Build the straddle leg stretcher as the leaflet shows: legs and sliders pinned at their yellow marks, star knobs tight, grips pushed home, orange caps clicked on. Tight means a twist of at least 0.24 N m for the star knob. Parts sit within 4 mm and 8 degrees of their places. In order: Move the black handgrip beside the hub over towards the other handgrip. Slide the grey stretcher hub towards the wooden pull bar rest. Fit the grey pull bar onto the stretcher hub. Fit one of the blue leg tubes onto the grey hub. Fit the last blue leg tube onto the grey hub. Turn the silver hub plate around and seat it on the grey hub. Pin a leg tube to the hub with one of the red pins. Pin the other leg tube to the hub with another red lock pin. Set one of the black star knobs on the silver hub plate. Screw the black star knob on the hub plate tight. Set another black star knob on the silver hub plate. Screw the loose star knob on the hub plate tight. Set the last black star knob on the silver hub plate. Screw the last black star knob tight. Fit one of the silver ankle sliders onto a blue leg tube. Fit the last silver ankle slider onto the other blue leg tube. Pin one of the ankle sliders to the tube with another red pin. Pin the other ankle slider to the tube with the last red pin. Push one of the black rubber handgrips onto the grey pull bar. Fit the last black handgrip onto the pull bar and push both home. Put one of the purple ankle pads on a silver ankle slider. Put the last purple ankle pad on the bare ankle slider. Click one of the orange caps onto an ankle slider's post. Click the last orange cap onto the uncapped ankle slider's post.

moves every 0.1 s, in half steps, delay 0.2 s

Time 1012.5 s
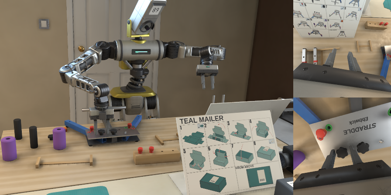C516 R449653612500600500596500528043e399592663 L585605662503581441400500495036e616571758

hold
R500502500
Re499492498
hold
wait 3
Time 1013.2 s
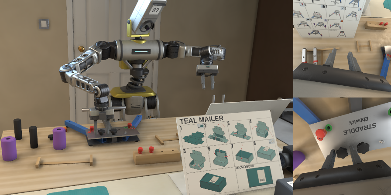C516 R449654612500600500596500528043e399591663 L585605662503581441400500495036e616571758

R499498498498498501482
hold
hold
hold
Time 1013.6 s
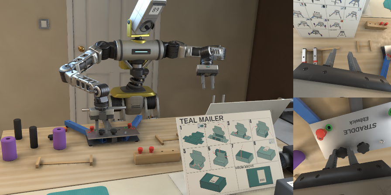C516 R449654612500600500596500529029e399591663 L585605662503581441400500495036e616571758

R502500499500508500500
R502500499500550500500
R500500500500594500500
R499498498500614500500
R499498498500616500500
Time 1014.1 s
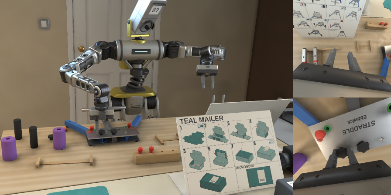C516 R449654612500600500600500504029e399592663 L585605662503581441400501495036e616571758

R499498498500616500500
R499498498500618500500
R499498498500618500500
R500498500500618500500e501506502
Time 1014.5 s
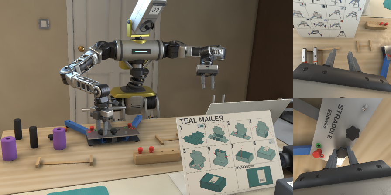C516 R449654611500600500568500427029e400595664 L585605662503581441400500495036e616571758

R500498500500618500500
R500498500500618500500
R500498500500618500500
R500498500500618500500
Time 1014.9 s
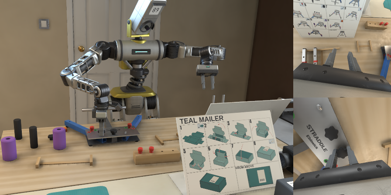C516 R449654611500600500487500401029e400597664 L585605662503581441400500495036e616571758

R500498500500618500500
R500498500500616500500e500506504
R500498500500616500500
R500498500500618500500
